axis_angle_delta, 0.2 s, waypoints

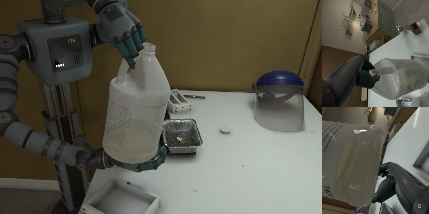R 574 37 168, 15 93 34, 98 -11 -15, 71, tips 15 4 125, 21 90 126, 4 90 125, -12 91 122, -27 92 108. L 568 -25 424, 11 36 -93, -96 28 -1, 0, tips 17 -43 122, 17 -52 124, 6 -45 63, -10 -43 55, -22 -42 51. Camera 1076 -379 643, -66 58 -48, 66 75 1

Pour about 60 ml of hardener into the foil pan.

right position: -0.2 0.2 0.1; rotation: -0.95 -0.01 0.32 0.1; gripper: 7.3; thumb: -0.1 -0.1 -0.1; index: 0.0 0.0 0.0; middle: 0.0 0.0 0.0; ring: 0.0 0.1 0.0; little: 0.0 0.1 0.0
left position: -0.1 0.0 0.3; rotation: -0.96 0.15 -0.22 0.4; thumb: 1.0 -3.7 -2.5; index: 0.5 2.7 -1.5; middle: 0.0 0.0 0.0; ring: 0.0 0.1 0.0; little: 0.1 0.1 0.0
